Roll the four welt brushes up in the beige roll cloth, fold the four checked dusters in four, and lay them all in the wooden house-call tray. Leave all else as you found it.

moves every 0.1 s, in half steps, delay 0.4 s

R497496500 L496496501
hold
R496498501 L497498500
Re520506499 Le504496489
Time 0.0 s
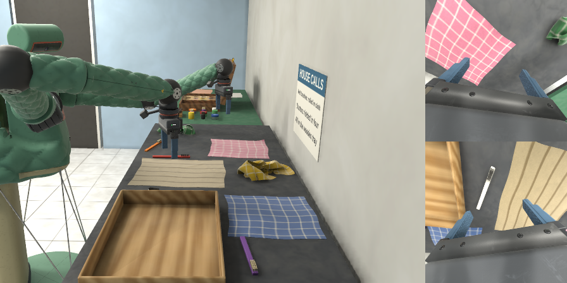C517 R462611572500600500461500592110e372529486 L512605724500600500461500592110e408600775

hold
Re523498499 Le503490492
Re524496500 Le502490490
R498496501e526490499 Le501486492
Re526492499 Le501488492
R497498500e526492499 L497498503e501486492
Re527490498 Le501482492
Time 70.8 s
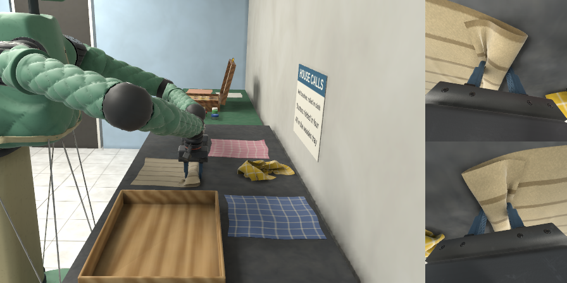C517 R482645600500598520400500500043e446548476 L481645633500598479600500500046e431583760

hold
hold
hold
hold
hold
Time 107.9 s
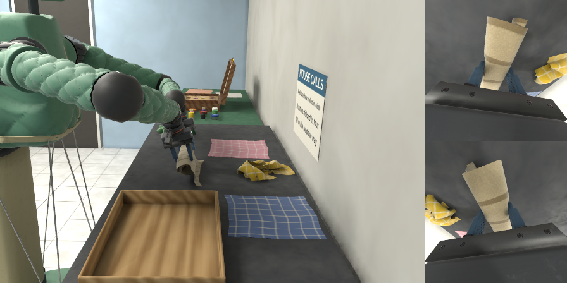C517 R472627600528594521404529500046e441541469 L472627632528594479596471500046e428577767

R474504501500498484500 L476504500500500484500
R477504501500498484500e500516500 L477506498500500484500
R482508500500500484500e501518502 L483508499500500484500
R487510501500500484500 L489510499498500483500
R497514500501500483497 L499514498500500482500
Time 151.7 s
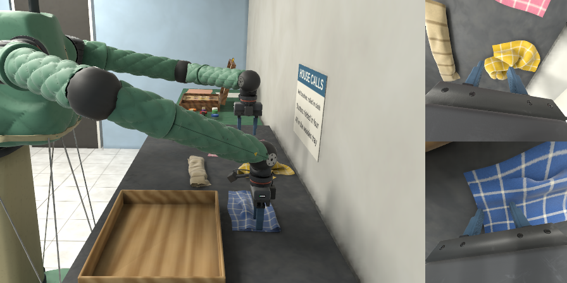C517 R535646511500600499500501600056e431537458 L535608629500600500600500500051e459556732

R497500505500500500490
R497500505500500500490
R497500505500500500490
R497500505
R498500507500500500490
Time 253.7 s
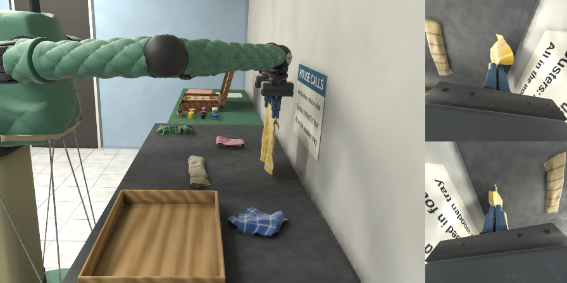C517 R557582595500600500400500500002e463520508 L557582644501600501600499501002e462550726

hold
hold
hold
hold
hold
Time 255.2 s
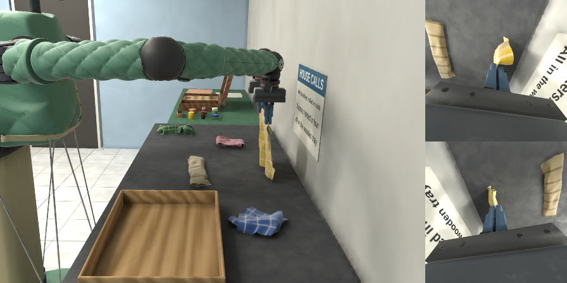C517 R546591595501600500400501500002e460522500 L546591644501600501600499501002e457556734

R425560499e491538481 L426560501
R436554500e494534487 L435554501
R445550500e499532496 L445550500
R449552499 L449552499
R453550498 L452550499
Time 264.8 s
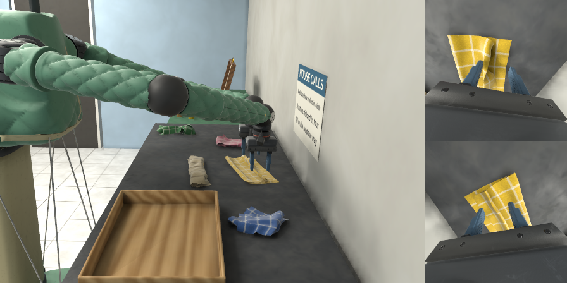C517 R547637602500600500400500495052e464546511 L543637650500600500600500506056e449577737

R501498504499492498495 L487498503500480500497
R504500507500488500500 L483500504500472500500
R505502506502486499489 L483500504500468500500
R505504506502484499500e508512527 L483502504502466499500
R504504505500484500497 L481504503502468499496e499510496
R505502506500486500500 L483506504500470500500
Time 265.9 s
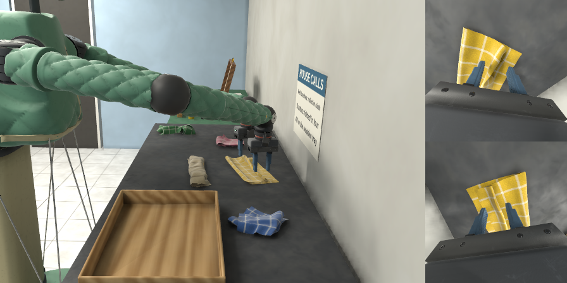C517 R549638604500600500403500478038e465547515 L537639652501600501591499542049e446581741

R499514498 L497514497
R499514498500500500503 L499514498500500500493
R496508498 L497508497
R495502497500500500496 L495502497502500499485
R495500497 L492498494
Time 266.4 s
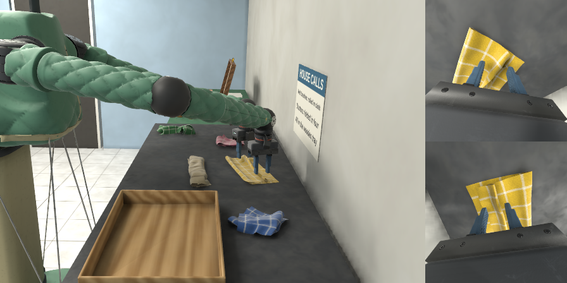C517 R549642605501600500403501474038e465549516 L536642653501600501586499550049e445583741

R496502498 L493500495
R496504498 L495502497
R497504500 L497504500
R499504498 L499506498
R499504498 L499506498
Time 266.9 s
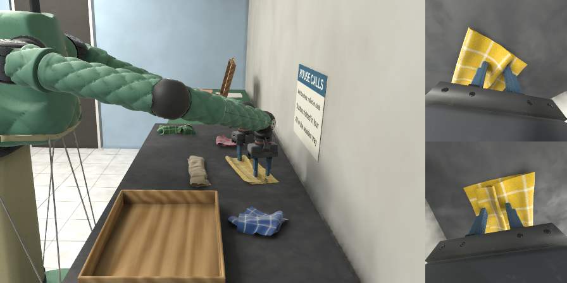C517 R549644605501600500403501474034e465550516 L535644652501600501586499550037e444584741

hold
hold
hold
hold
R499500498500500500504 L500502500500500500507
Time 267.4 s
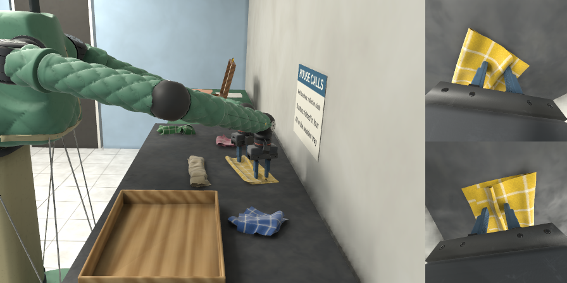C517 R549646605501600500403501474034e465551516 L535646652501600501586499551037e444585741

R502500499500500500508 L503502503500500500514
R503500500 L505500503
R503500500500500500505 L505500503500500500507
R503500500 L505502503
R503500500500500500504 L504500505500500500507
R503500500 L504500505
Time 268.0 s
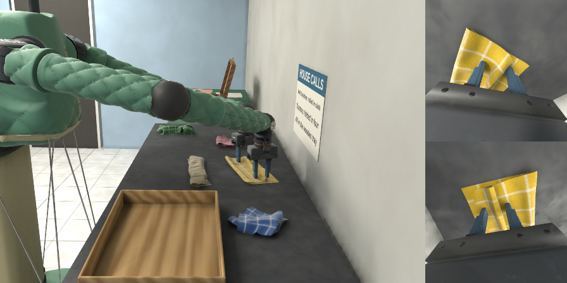C517 R549646605501600500403501474041e465551517 L536646652501600501586499550051e444585740

R503500500500500500504 L505500503500500500507
R503500500 L507500505
R503500500500500500505 L507502505500500500507
R503500500 L504500505
R503500500 L504500505
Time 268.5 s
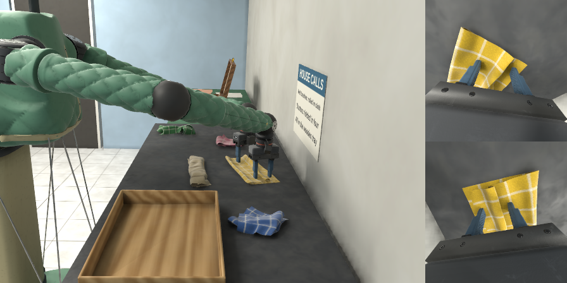C517 R551646605501600500403501474053e466551518 L537646653500600500586500550071e445584740

R502498499 L503498503
R499494498 L501494502
R499478498 L497478500
R497460500 L497460500
R497448500e507484515 L497448500
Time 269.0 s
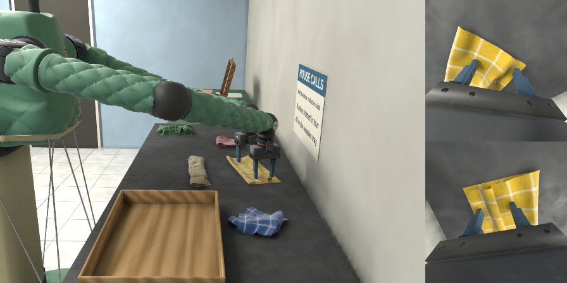C517 R552646605501600500403501474058e466552519 L539646654500600500586500550077e445584740

R496452498e506484513 L496452498
R496468498 L496470498e512490487
Le511494485
R499498498 L500496497
hold
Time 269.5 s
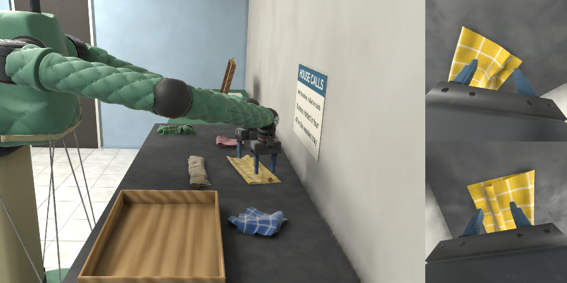C517 R552639606501600500403501474058e466546517 L539638655500600500586500550078e446581741

hold
hold
hold
R497496497
hold
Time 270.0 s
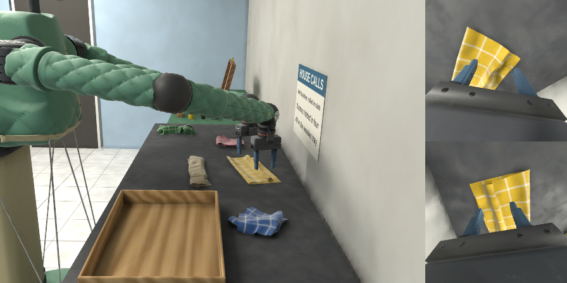C517 R552636606501600500403501474058e466546517 L539636654500600500586500550078e446580741

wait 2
R493496498500506500503 L502496499500506500505
R487496498502510499506 L504496499500514500503
R485494498502514499500 L506494498500518500500
R483496499503518497500 L507496496500522500500
R482496500503520497500 L509496495498526501500
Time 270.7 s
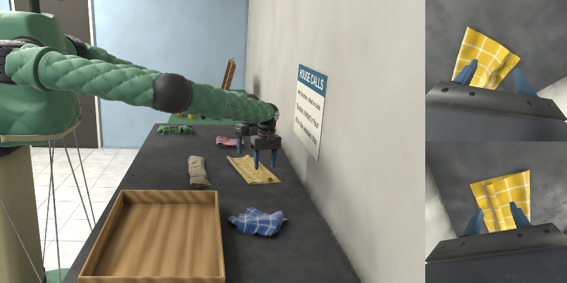C517 R552636605501600500403501474058e466546516 L539636654500600500587500550078e446580741

R479496500503522497505 L509496495497528500503
R479496500503524497500 L510494496499528498500
R477496498506526498503 L511494498500532500500
R477496498506528498500 L512494495498534501500
R477496498505528496503e499510498 L510496494498534501503
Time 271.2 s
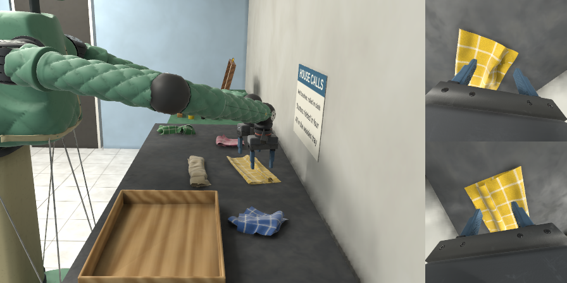C517 R548636605503600502401503489069e465546512 L542636654499600499595501532081e448578740

R477496498505530496500e499508498 L510496494497536500500
R477494498506532495503e498508494 L512494492497538500500
R477496501507532496500e496510493 L512496492500538500500
R479496500506532498503e497514497 L512496492500538500503
R480496499505532496500e496514495 L509494492497540500500
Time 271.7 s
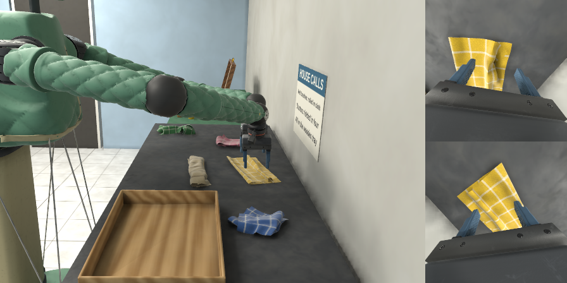C517 R543636605506600504401506514075e462545506 L545636653498600498600502503087e450576737

R479496500506532495503e497514497 L508494493497538500500
R482496500506532495500 L506496492498538501500
R482496500507532496503 L508496491498538501504
R486496499507530496500 L505498490497536500500
R486496499507530496503 L503496492497536500500
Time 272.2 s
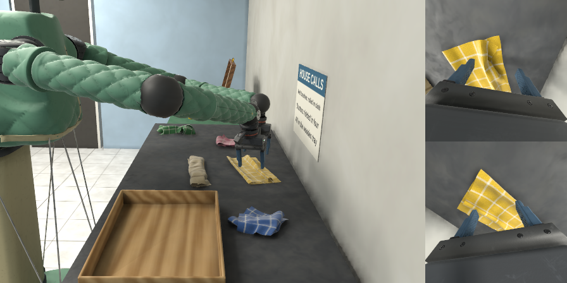C517 R538635606512599507410508542084e460545501 L549635651497600497595502468090e452574734

R490496501506530495500 L502494490497536500500
R490496501506528495500e501508504 L501496489500534500500
R492496507507530496500 L500498484498534501500
R495498515507530496504 L499498477498534501503e518496460
R494500529508532493500 L497500466497536503500e520496453
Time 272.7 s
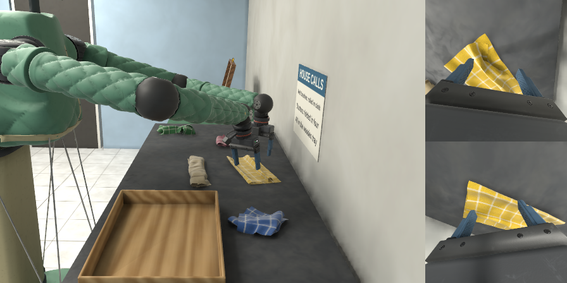C517 R534635606518598509426507566090e458547497 L551635649495600496579501439094e454573731

R494500539509534492500 L497500457497536503503
R495502546509532492500 L498504452497536503500
R496506551509530492504 L498506449497536503500
R497504548509528492500 L498506452497532503500
R496504544509524495500 L496506456498526501500
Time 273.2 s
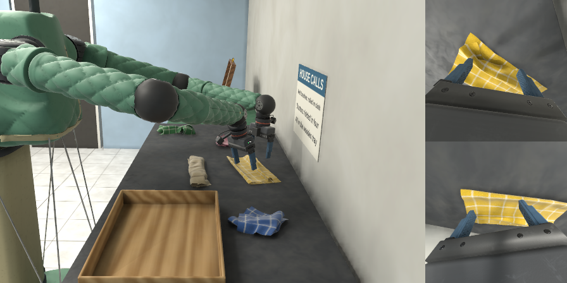C517 R533635610525596509448506585094e459548499 L551636643493600496555501417098e457571725

R496506532506518495500 L495506467498520501500
R497510524503512497500e509518532 L496508477498514501505
R498512513502506499500e507512523 L498514491
R498516504502502499505 L498518494
R499520498 L497520500500500500497
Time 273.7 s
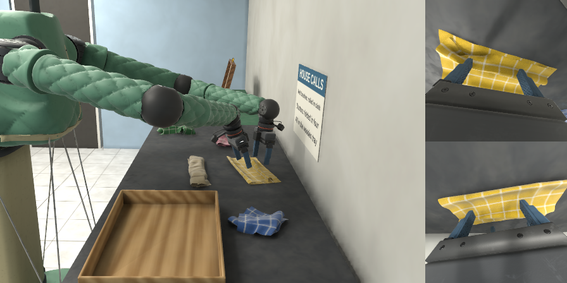C517 R533637622533594509471500596098e461554506 L551638631489599497529500404098e461572715

R499522498500500500497 L497520500
R497518500 L498518501
R497512500 L498514501
R497508500 L498506501
R497504500 L497504500
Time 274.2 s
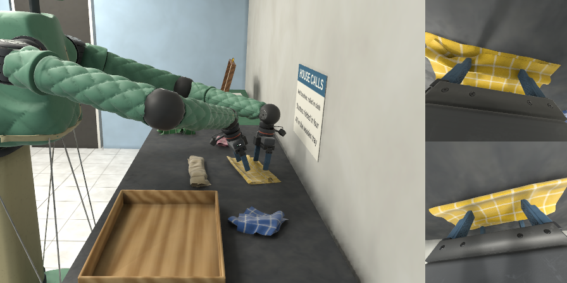C517 R533642624534593509475500597103e462557509 L551643629488599497525500403100e461575713

hold
hold
hold
hold
R499500498500500500490 L499504498500500500490
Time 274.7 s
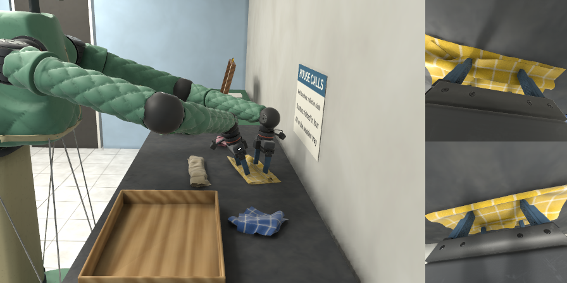C517 R533645624534594509475500597100e461558509 L551645629488599497525500403100e460576712

R499500498500500500490 L499504498500500500490
R499500496500500500490 L497504497500500500490
L497504497500500500490
R499500496500500500490 L499504496500500500490
R499500496500500500490 L499504496500500500490
R499500496500500500490 L497504497500500500490
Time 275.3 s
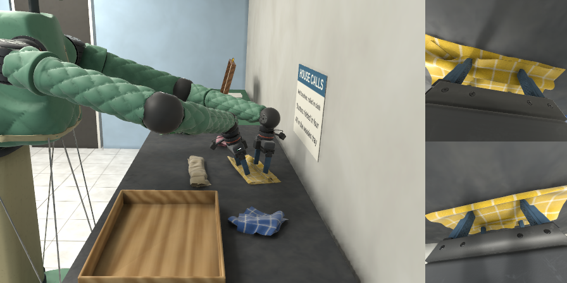C517 R533645624534593509475500597091e461558509 L551645629488599497525500403090e461576712

R499500496500500500490 L497504497500500500490
R499500496500500500490 L497504497498500501490
R499500496500500500490 L497504497498500501490e506500476
R499500496500500500490 L497504497500500500490
R498500494500500500490 L498504494500500500490
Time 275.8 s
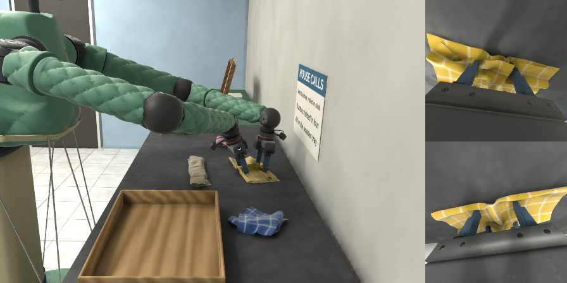C517 R533645623535593509475500597070e461558508 L551645628489599498525500403065e461576711

R498500494498500501490 L498504494500500500490
R500500494498500501490 L498504494500500500490
R499500496500500500492 L497504497499500498490
R499500496500500500490 L497504497497500500490
R499500496500500500491 L497504497
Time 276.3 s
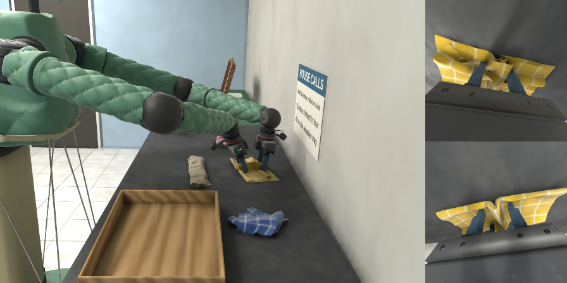C517 R533645622535593509475500597041e461558507 L552645627488599497525500403041e461575710

R499500496500500500490 L498504494500500500490
R499500496500500500492 L498504494
R499500496500500500490 L498504494500500500491
L499504496
R497500497500500500495 L497504497
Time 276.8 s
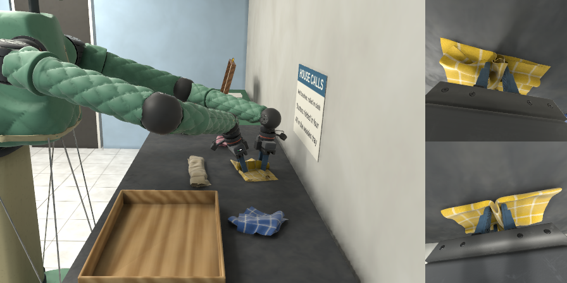C517 R534645621534593509475500597020e461558507 L552645626488599497525500403018e462575709

R499500496498500501495 L497504497
R499500496 L499504496
hold
hold
R499500498500500500490
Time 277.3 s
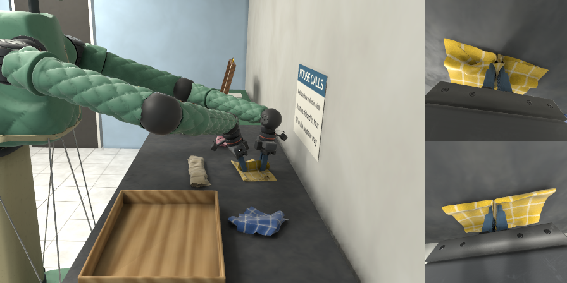C517 R534645620535593509475500597005e460558506 L552645625489599497525500403008e462575708

hold
hold
R497500500
R497498500 L497502500
R497488500 L497490500
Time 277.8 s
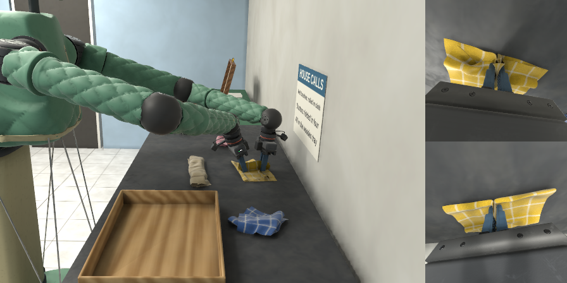C517 R534645620534594509475500597004e460558506 L552645624489599497525500403008e462575708

R497474500e505492509 L497478500
R497458500e507482508 L496460501500500500495
R496448501e504478502 L496448501
R496444501 L496442501
R497444500 L496444498
R496446498498498501500 L496444498498498501500
R496442495500496503500 L495442497
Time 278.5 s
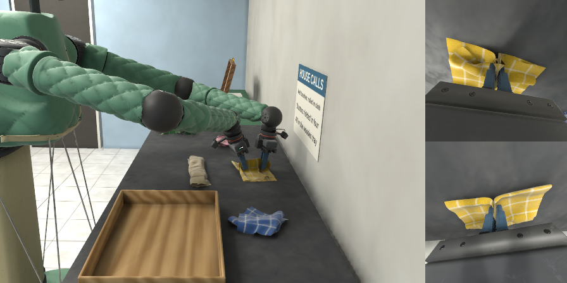C517 R534640620534594509475500597004e461554505 L552641624488599497525500403006e462572710

R493440492500496503500e502474496 L492440494500496503500
R492442488500494503500 L489442494501494504500
R492450488498492504500 L489450494498492504500
R494464487498490504500 L491462492497490503500
R497480487498490501500 L496478493498488501500
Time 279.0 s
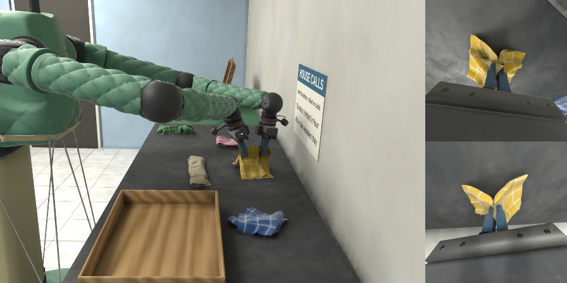C517 R534625619533594509474500597004e461547502 L551626624488599497526500403004e464566711

R501488486497488500500 L499488493497488500500e506500479
R507494486496484498500 L500494494496484498500e506504482
R509494486496480498500 L503494495496480498500
R511494485495478497500 L503494492495478497500
R515494481496476495500 L503494492495476497500
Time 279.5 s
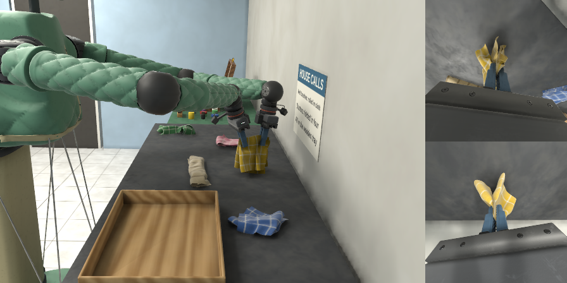C517 R533616616530595511466500594004e459542498 L550617622486599495534500406004e464564712

R520494480495474494500 L506494492493474495500
R521496482493472495500e502502506 L508496493493472495500
R524496482493468495500e504500507 L509496492493468492500
R527496482493466495500e504502507 L509494492493466492500
R528494481493466492500e505502509 L511494491492466494500
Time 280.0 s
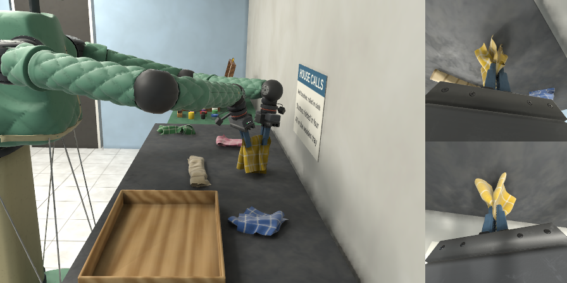C517 R536616611530594513449505586004e458541495 L551616620490599488551495414004e463566713

R530492482493466492500e502502506 L512492492492466494500
R530494479493466492500 L510494494492466494500
R528496481492466494500 L510496494492464494500
R530496482492466494500 L512496495492464494500e501508492
R531496484493466492500 L513494494492466494500
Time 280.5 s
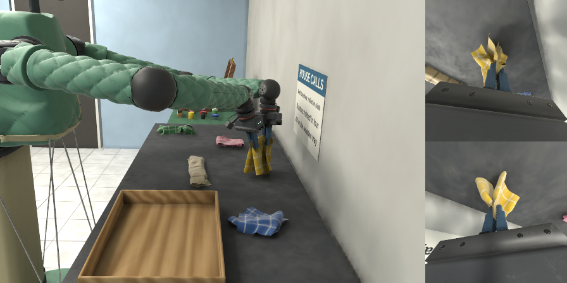C517 R544615606531594516427513567004e457538493 L555616617500598480573487433004e462568716

R530496482493466492500 L513492497493468492500
R528496484493468492500 L512494495493468492500
R528494484493470492500 L512494495493468492500
R525496486492470494500 L509496495492470494500
R524496487493474495500 L507498496493474495500
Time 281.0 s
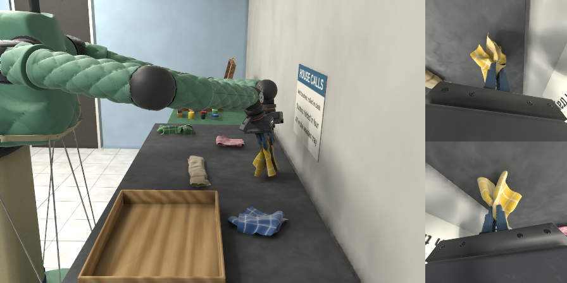C517 R552615601531593520411521541004e457539493 L558615616512596475589479460004e460570718

R521496490495476494500e511510522 L509498498495476494500
R518496490496478495500 L507494499496478495500
R516496491496480495500 L506494500496482495500
R513496494497486497500 L506494500496486495500
R509496495497490497500 L503496500497488497500
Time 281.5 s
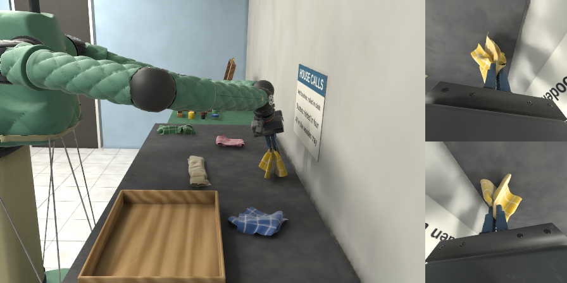C517 R560615597530593522405527515004e457539493 L562615614524594475595472486004e459573719

R503496497499494498500
hold
hold
hold
hold
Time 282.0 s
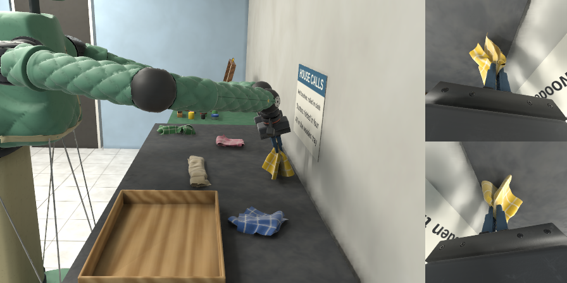C517 R564615595529592524405530500004e457540494 L564615614530592476595469500004e459574719

hold
hold
hold
hold
hold
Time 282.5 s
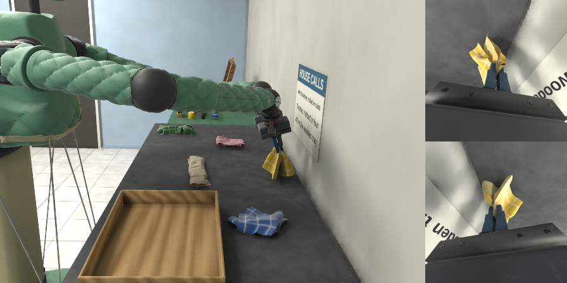C517 R564615595529592525405530500004e457540494 L564615614530592476595469500004e459574719

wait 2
R500498500499500493500 L500498503499500493500
R503500500498500486500 L503500503501500486500
R503500500497500479500 L503500503500500479500
R503500500499500474500 L505500503499500474500e492510507
R506500500501500470500 L505502503501500470500
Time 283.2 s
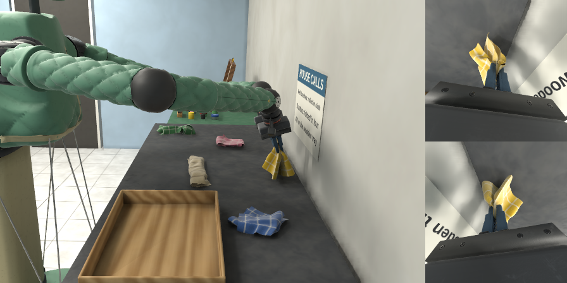C517 R564615595530592525405531500004e457540493 L564615614530592476595469500004e459575719

R507502502500500466500 L507502502500500466500
R506504500500500463500 L507502502500500463500
R507502499501502465500e496532498 L508500503500500463500
R507500499501500465500 L507502502501500465500
R505500503500500466500 L505500503500498466500
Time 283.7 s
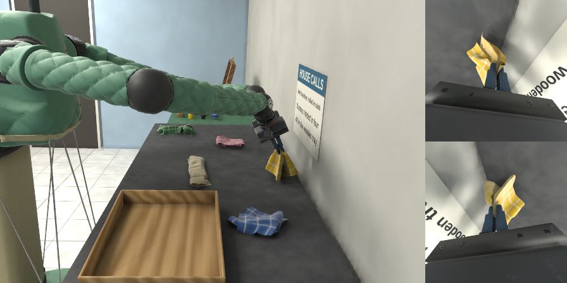C517 R566615595549584524414550499004e455541489 L565615614549584476586449500004e456577724

R504502502499500469500 L504500502499500469500
R503498500500500473500 L504498502500500473500
R503496500500500479500 L501498502500500479500
R500498500500500484500 L500498503500500484500
hold
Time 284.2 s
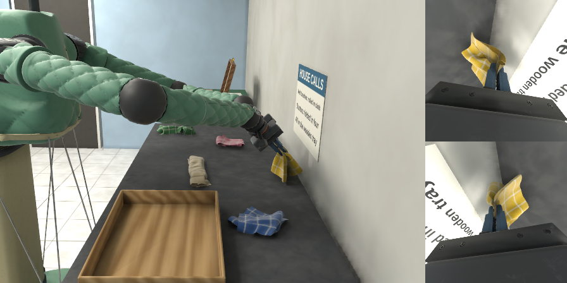C517 R568616595572565524433574500004e451549485 L568616614572565476567426501004e451584728

hold
hold
hold
hold
hold
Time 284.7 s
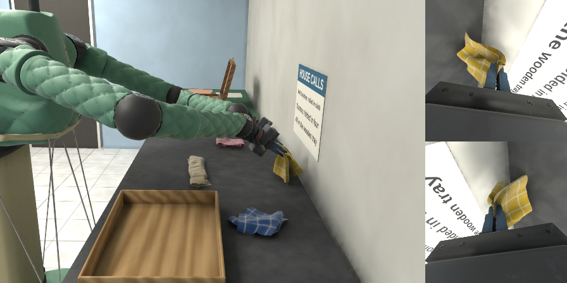C517 R569617595580555525444583499004e449555483 L569616614580554476556417500004e449588729

hold
hold
hold
hold
hold
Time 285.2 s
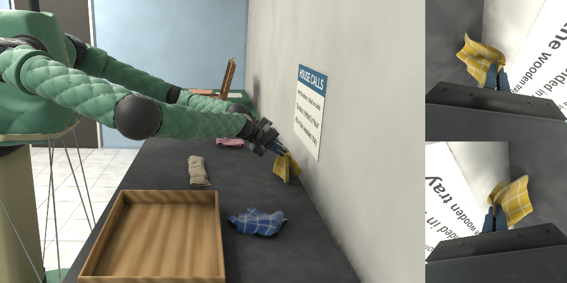C517 R569617595580555525444583499004e449555483 L569616614580554476556417500004e449588729

hold
hold
hold
R486506499502502499500 L485508505502498499500
R472518498500502497500 L473520505500498497500
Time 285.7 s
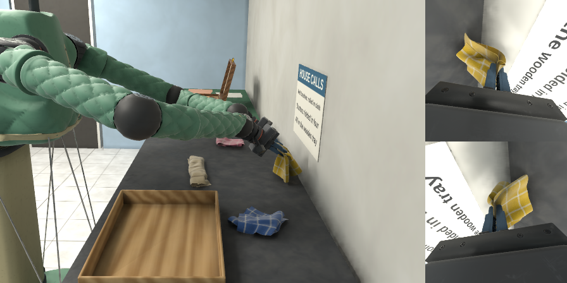C517 R569617595580555525444583499004e449555483 L569616614580554476556417500004e449588729

R459530496 L460532506
R454536495500500497500 L453536507500500497500
R445544495500500497500 L446544508
R439550494 L440548507500500497500
R438550496499502496500 L438552508500498497500
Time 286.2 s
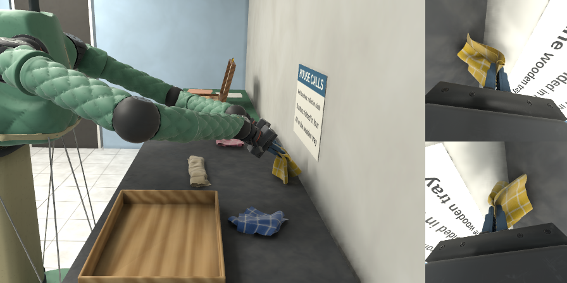C517 R565619595581554524444583500004e447559482 L565619614581553476555416500004e446591731

R438546496 L438550508
R439540494e484534488 L441542506e478536511
R439534494 L441534506
R442530495 L443528507
R448522495 L447522506
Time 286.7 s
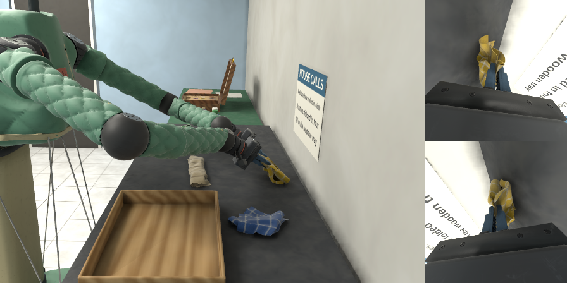C517 R551632595582552525447585500004e440571477 L551632614582551476553415500004e437601735

R455518494 L456520507
R466512495 L467514508
R482506494 L482506507
R493500495
hold
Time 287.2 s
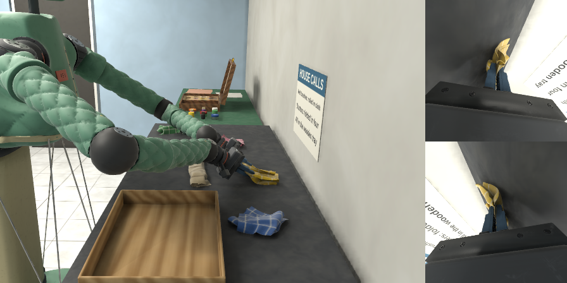C517 R537640594582551525447585500004e435576473 L537640614582551475553415500004e431608739

hold
hold
hold
R495496497498500501514 L495496507502498499515
R495494497498500501511 L495494507502498499511
